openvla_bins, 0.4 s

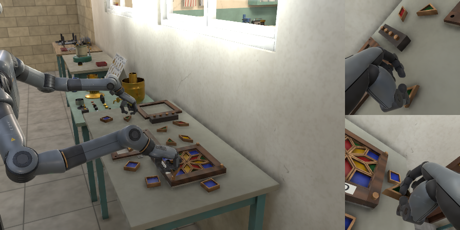R -3 213 1184, 23 89 39, 96 -26 4, 0, tips 17 37 108, 25 54 109, 6 44 66, -13 41 58. L -261 -5 1881, -8 93 35, -99 -3 -15, 4, tips 17 -32 108, 25 -61 109, 6 -43 75, -13 -40 67. Base. Camera 1547, -2 -93 -37

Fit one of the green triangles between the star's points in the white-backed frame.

74 102 192 128 128 130 0 128 128 128 128 128 128 128 129 126 128 130 126 126 131 146 129 132 133 11 128 128 128 128 128 128 128 128 128 128 128 128 128 128 128
